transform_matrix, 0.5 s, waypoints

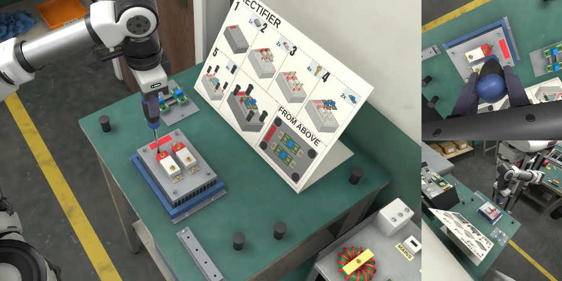R 540 305 237, -1 0 -100, -5 100 1, 33. Base. Camera 429 -288 906, 23 55 -80, 93 -38 0
matrix: -0.998 -0.054 -0.010 0.540 -0.054 0.999 0.005 0.305 0.010 0.005 -1.000 0.237; gripper: 0.033
base: 0.000 0.000 0.000

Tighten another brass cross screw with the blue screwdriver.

matrix: -0.532 -0.847 -0.008 0.541 -0.847 0.532 0.001 0.301 0.003 0.007 -1.000 0.242; gripper: 0.024
